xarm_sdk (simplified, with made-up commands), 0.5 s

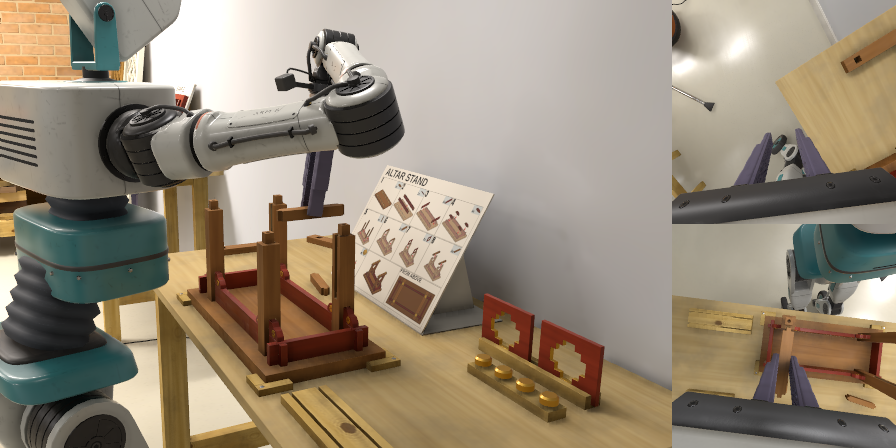R 302 -278 268, -16 4 -99, 31 95 -1, 19. L 309 420 159, 0 0 -100, 77 -64 0, 43. Base. Camera -432 -1102 494, 68 70 -22, 72 -69 1
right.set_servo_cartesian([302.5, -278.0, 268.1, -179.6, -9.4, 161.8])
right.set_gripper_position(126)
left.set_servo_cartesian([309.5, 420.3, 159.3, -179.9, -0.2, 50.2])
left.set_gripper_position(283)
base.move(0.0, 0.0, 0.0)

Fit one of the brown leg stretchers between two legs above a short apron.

right.set_servo_cartesian([296.9, -274.6, 255.9, -179.9, -10.0, 163.0])
right.set_gripper_position(0)
